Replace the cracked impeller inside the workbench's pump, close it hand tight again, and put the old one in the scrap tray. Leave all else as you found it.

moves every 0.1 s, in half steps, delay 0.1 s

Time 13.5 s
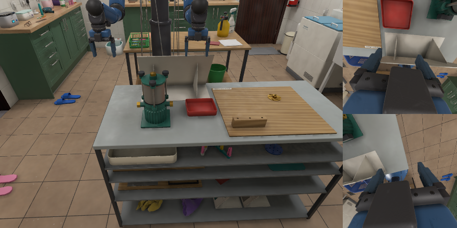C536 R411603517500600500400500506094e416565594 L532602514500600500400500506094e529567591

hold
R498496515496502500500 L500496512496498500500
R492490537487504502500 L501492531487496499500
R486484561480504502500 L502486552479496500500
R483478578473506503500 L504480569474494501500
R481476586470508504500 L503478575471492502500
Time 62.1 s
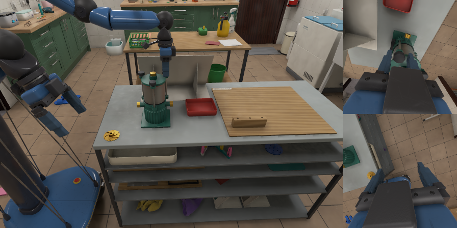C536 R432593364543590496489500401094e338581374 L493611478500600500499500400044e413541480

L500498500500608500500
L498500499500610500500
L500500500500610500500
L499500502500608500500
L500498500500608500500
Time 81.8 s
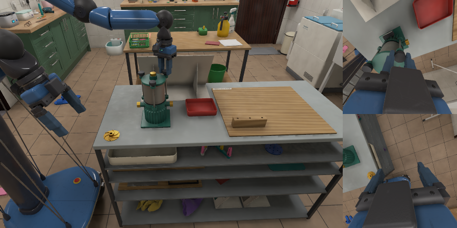C536 R432593364543590496489500401094e338581374 L492610478500600500589500454031e413541480

L503500499500388500500
L501500498500390500500
L501500498500390500500
L501500498500390500500
L500500500500396500500
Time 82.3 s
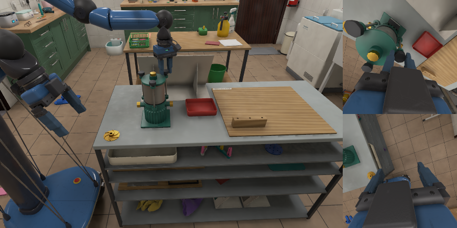C536 R432593364543590496489500401094e338581374 L493610478501600500584500555031e413542480

L500500500500416500500
L500500500500440500500
L500500500500468500500
hold
hold
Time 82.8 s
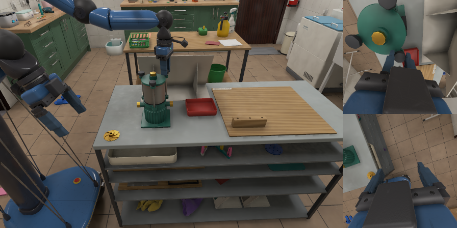C536 R432593364543590496489500401094e338581374 L493610478501600500531500595031e413542480

L498500499499500502514
L498500499499500502513
hold
hold
hold
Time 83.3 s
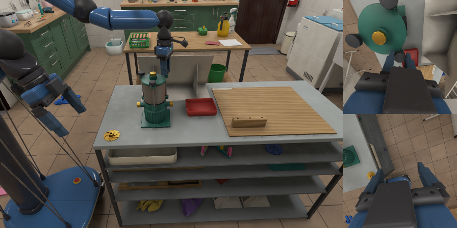C536 R432593364543590496489500401094e338581374 L493610478500600500530500595036e413541480

hold
hold
L502498501
hold
hold
hold
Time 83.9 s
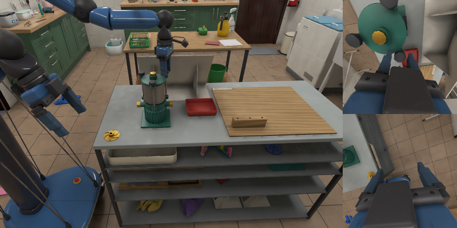C536 R432593364543590496489500401094e338581374 L493609478500600500530500595044e413541480

L498482499
L498464499500502500500
L496466495501514498500
L493476492500528500500
L491482483500554500500
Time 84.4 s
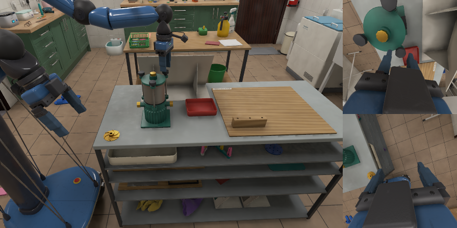C536 R432593364543590496489500401094e338581374 L492604477501600500537500593044e412543480

L490482478500580500500
L485486473502596501500
L485486470500602500500
L482488471500602500500
L482490471500602500500
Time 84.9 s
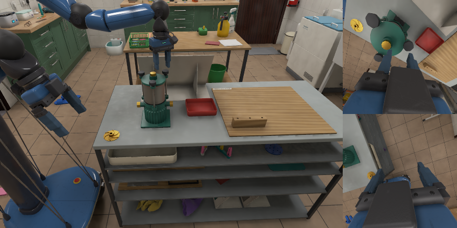C536 R432593364543590496489500401094e338581374 L489599470501600500593499536044e409546477

L483494469499604502500
L485498470499604502500
L484504468500604500500
L480508466500604500500
L482510471500602500500
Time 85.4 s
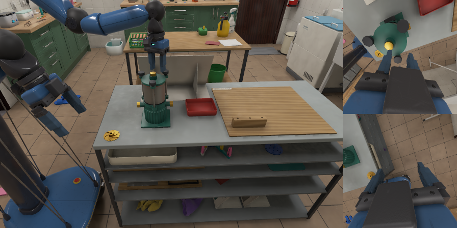C536 R432593364543590496489500401094e338581374 L484599462500600500581500441044e406550473

L485510473500602500500
L484512475500602500500
L486514476500598500500
L489512480500582500500
L490508485500560500500
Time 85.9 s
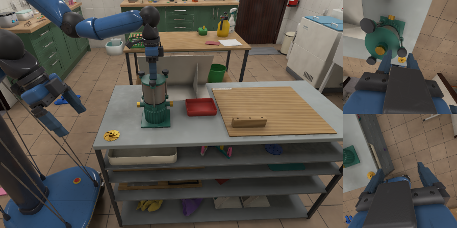C536 R432593364543590496489500401094e338581374 L480602454500600500499500400044e402553470

L495504493500532500500
hold
hold
L498500499
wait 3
L500518500
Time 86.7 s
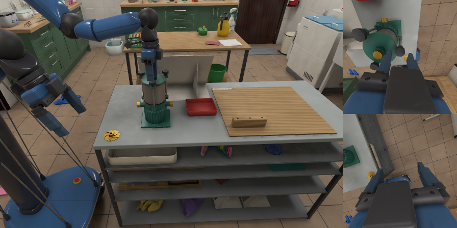C536 R432593364543590496489500401094e338581374 L479603453500600500479500402044e401554469

L500536500
L500536500
L500524500
L500512500
L500504500
